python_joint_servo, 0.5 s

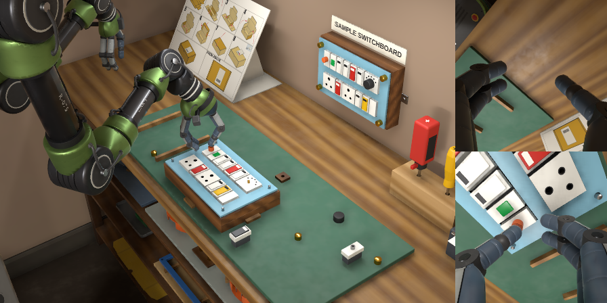R joints -31 4 101 -36 -83 -121, 490 -49 96, 2 -1 -100, -86 50 -2, 22, tips 0 -20 145, 12 19 146, -12 19 147. L joints 19 -2 119 -15 -80 -159, 461 386 166, 0 0 -100, 73 69 0, 56, tips 0 37 146, 12 -36 146, -12 -36 147. Torso joints 739. Base. Camera -131 -1194 1006, 42 69 -59, 83 -55 -6
right.servo_j([-0.547, 0.064, 1.758, -0.623, -1.453, -2.109])
right.gripper.move(0.022)
right.move_thumb(0.000, -0.020, 0.145)
right.move_index(0.012, 0.019, 0.146)
right.move_middle(-0.012, 0.019, 0.147)
left.servo_j([0.339, -0.027, 2.076, -0.267, -1.403, -2.769])
left.gripper.move(0.056)
left.move_thumb(0.000, 0.037, 0.146)
left.move_index(0.012, -0.036, 0.146)
left.move_middle(-0.012, -0.036, 0.147)
torso.move(0.739)
base.move(0.000, 0.000, 0.000)

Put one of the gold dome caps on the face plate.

right.servo_j([-0.734, 0.079, 1.768, -0.657, -1.571, -2.007])
right.gripper.move(0.023)
right.move_thumb(0.000, -0.021, 0.145)
right.move_index(0.012, 0.019, 0.147)
right.move_middle(-0.012, 0.019, 0.146)
left.servo_j([0.341, -0.028, 2.081, -0.265, -1.405, -2.770])
